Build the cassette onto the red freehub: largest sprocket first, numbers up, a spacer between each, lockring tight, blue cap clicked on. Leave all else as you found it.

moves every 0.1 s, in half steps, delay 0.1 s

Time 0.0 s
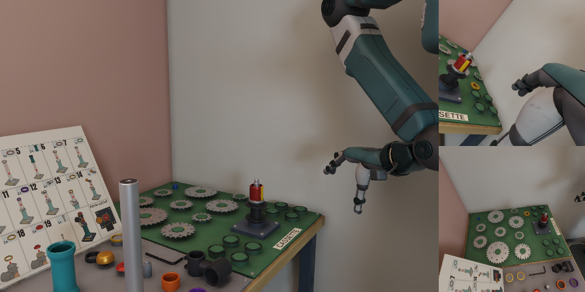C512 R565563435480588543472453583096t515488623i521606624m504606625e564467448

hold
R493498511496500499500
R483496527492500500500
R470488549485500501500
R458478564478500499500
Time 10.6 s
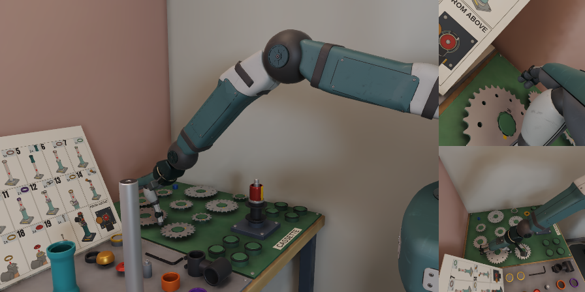C512 R443596480486599510421483559096t516472614i521622614m504622615e530493420

hold
hold
Rt500499500
Rt501499500
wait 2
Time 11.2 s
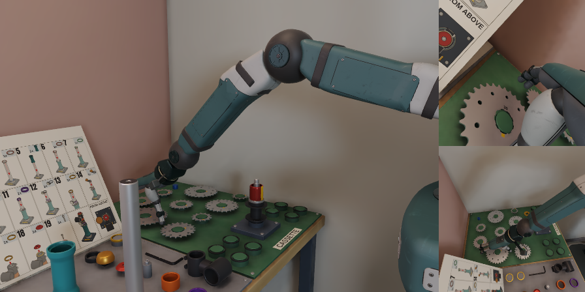C512 R443596481486598511421483559096t515472614i521622614m504622615e530493420

hold
R501500502
R509500498
R512502493498500500500
R506506491494500492500
R500510492491500488500
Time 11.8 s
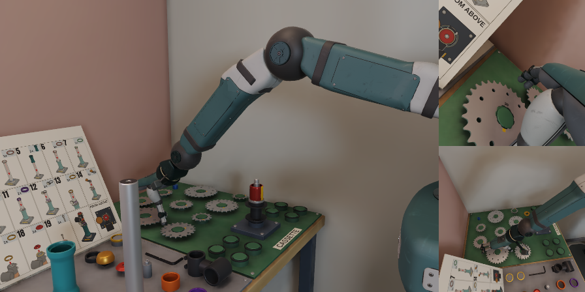C512 R445596479490599508421487560096t515472614i521622614m504622615e531492420

R495514495488498483500
R493512494490498483500
R495508497492500490500
hold
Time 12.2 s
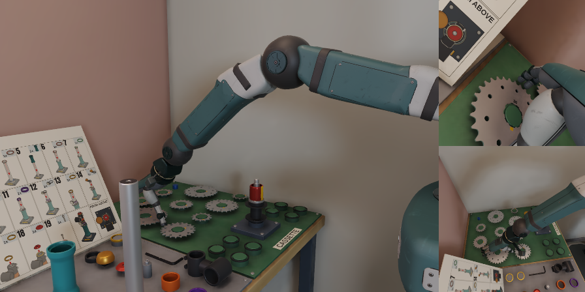C512 R444599478499600501420498560096t515472614i521622614m504622615e529497420

R500502500500500500500
R500500500
hold
hold
Rt500505503i500494504m500496503
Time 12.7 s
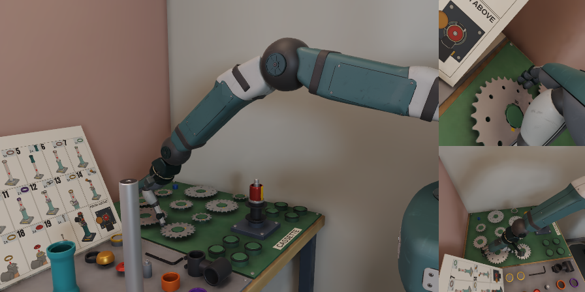C512 R444599478499600501420498560096t515472614i521622614m504622615e529497420

hold
Ri500494504m500495504
Rm500495503
Rt500501501i500500499m500495504
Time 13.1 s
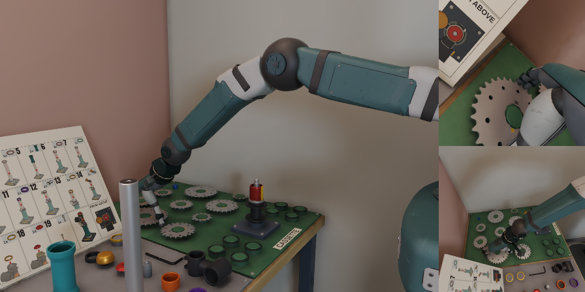C512 R444599478499600501420498560096t515476617i521616618m504616619e529497420

Rt500502501i500501499m500495503
Rt500504502m500501500
Rm500499500
Rt500503501i500498501m500497501
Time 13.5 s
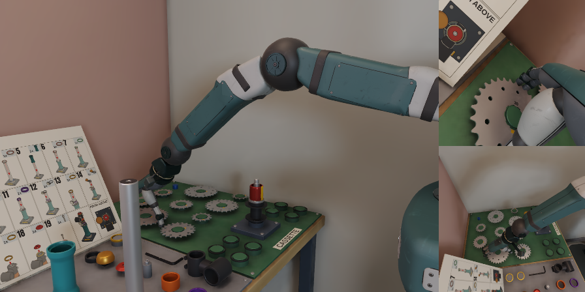C512 R444599478499600501420498560096t515479618i521617617m504615621e529497420

Rt500505502i500496502m500494502
Rt500507502i500495502m500494501
hold
Rt499508503i500496502m500494502
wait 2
Rt500508503
hold
R500498500
R500494500
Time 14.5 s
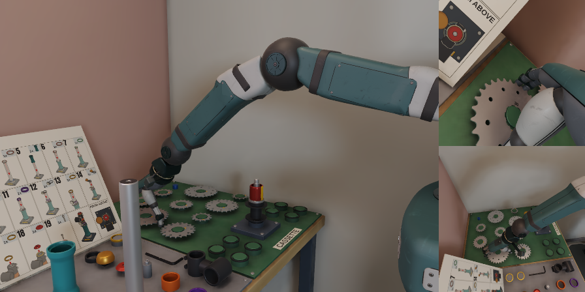C512 R444599478498600501420498560096t515480618i521614619m504613622e529497420

R500494500
hold
hold
R502498500
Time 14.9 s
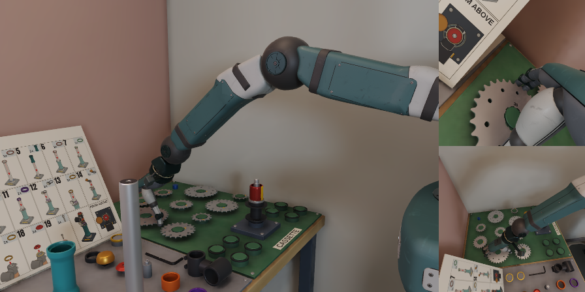C512 R444598478499600501420498560096t516480619i522614619m504613622e529496420

hold
hold
R500502500
R500506500
hold
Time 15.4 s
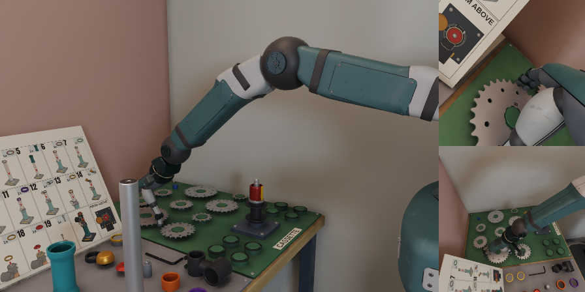C512 R444598478499600501420498560096t516481619i522614619m504613622e529497420

R502504500t498505502i500498501m500496501
Rt500502500i500499500m500498500
Rt500499499i500501499m500501499
Rt500497499i500503498m500503498
Rt500495497i500505497m500505497
Rt499493495i500508494m500509493
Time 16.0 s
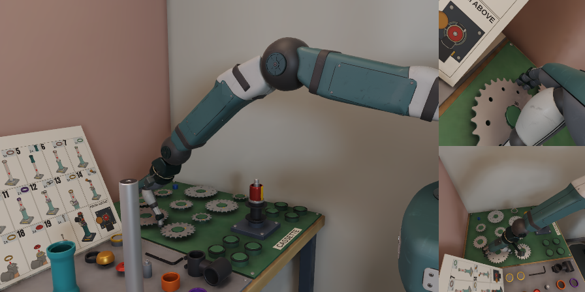C512 R445599478499600501420498560096t516478618i522616618m504616621e529497420

Rt498495496i500504497m500506494
Rt499497498m500503497
hold
hold
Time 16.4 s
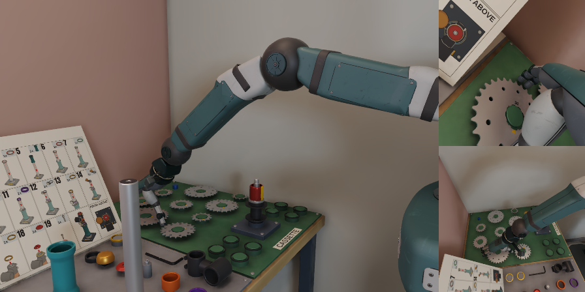C512 R445599478499600501420498560096t515472614i522621614m504622615e529497420

Ri499500500
R501500502
hold
Rt500504502i500496503m500495504
Rt500505503
Ri500496503m500495504
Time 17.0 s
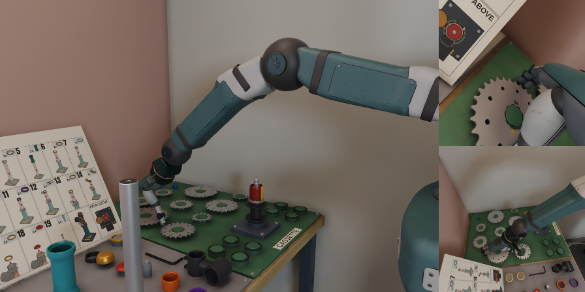C512 R445599479499600501420498560096t515474615i521619615m504620617e529497420

Ri500496503m500494504
Ri500496503m500494503
Rt500499499i500495503m500494503
Rt500497498i500494504m500499500
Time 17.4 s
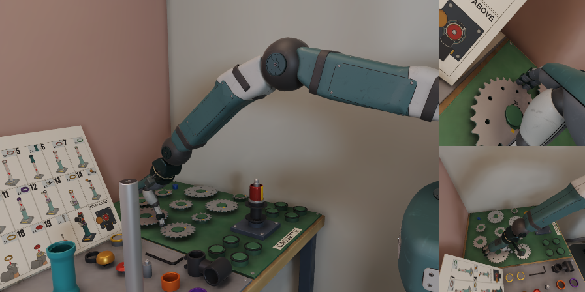C512 R445599479499600501420498560096t515477617i521615619m504614621e529497420

Rt500503501i500498500m500499500
Rt500507503i500496501m500497500
Rt500510504i500494501m500496501
Rt500507503m500495501
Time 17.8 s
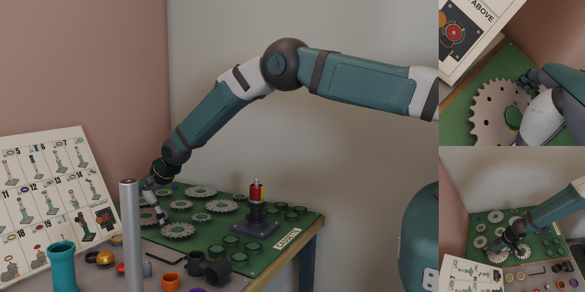C512 R445599479499600501420498560096t515478617i521614619m504613621e529497420

Rt499506503i500492503m500494502
Rt499506502
hold
hold
R500502502
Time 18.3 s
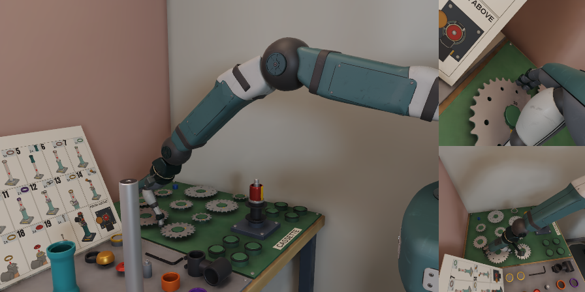C512 R445599479499600501420498560096t516480618i521613620m504613622e529497420

R498500501
R498496501t498504501
R498494501
R500494500
R500494500
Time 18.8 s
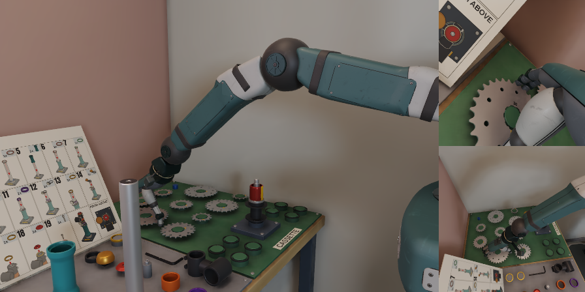C512 R444598479499600501420498560096t516479618i521612620m504612622e529497420

hold
hold
hold
R502486500
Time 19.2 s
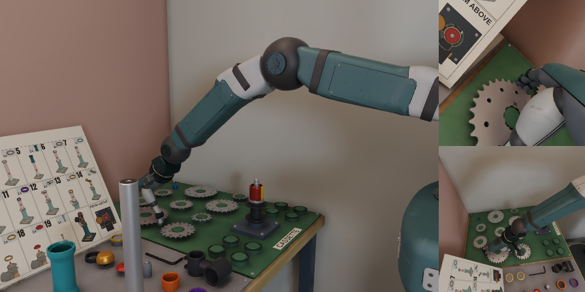C512 R444598479499600501420498560096t516479618i521612620m504612622e529497420

R504472499
R515456497i500492503m500494501
R530448493500502500500t501506502i500498501
R552446489
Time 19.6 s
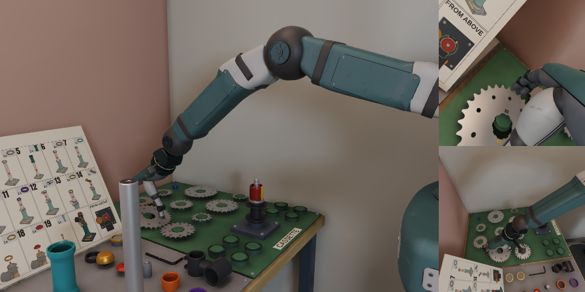C512 R447590478498600501420498560096t514484620i521605623m504607623e532488419

R569450487500504498500t501507503i500497502m500495503
R577452485t500497501i500503500m500500502
R578452483500504498500t500497501i500502500m500498501
R580452484500506498500t500499501i500494502m500495500
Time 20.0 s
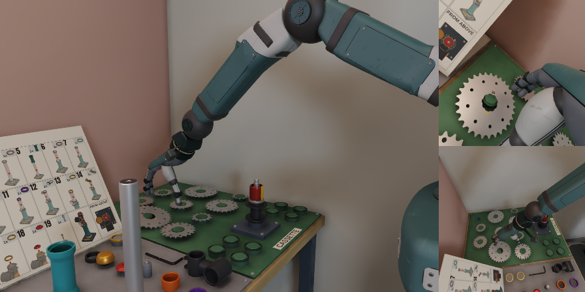C512 R463579475499600502422498562096t515486622i521606623m504605625e541471415

R564462488t500504502i500498502m500495500
R532482495499502498500t500505502i500499501m500495500
Rt500505501i500493500m500495500
R500502502t500504501i500492501m500495500
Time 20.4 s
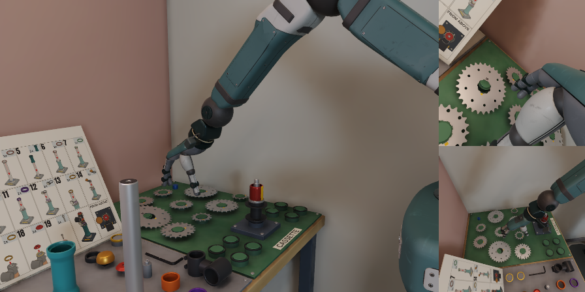C512 R471574473500600502423498564095t515490624i521602625m504598625e546464413

Rt500506501m500495500
Rt500506500i500496500m500495500
Rt500506500i500496500m500495500
R500484500t500504500i500496500m500495500
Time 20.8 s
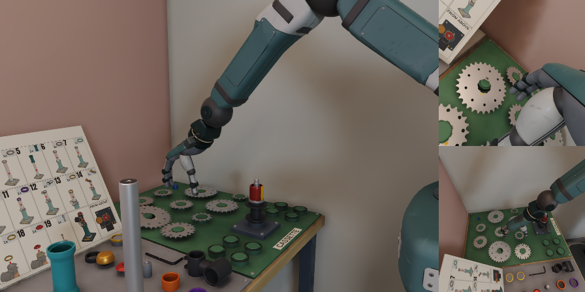C512 R471574473500600502423499564080t515498624i521593626m504592625e546464413

R500452500t500505500i500496500m500495500
R485432501t500505500i500496500m500495500
R460434503500496500500t500505500i500496500m500495500
R430454508500492500500t500505500i500496500m500495500
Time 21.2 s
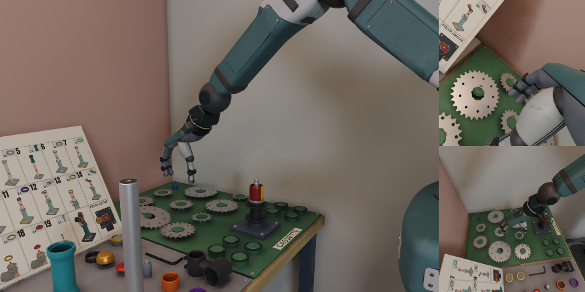C512 R466561474500600502422499563068t515504624i521588626m504585625e548461410

R405480511500492500500t500505500i500496500m500495500
R409514510500492500500t500489500i500513500m500517500
R433552507t500478496i500526495m500527498
R463582502500498502500t500472492i500534487m500539487
